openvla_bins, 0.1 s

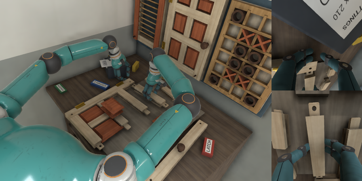R 85 23 1065, -5 76 65, -69 44 -57, 32, tips 0 -24 144, 12 25 146, -12 25 146. L -58 -82 1176, 30 67 68, 63 -67 38, 18, tips 0 18 146, 12 -17 147, -12 -17 146. Base. Camera 742, 6 -76 -65

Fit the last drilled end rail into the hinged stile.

127 129 128 128 129 129 36 128 128 128 128 128 128 128 128 128 128 128 128 128 128 128 37 128 128 128 128 128 128 128 128 128 128 128 128
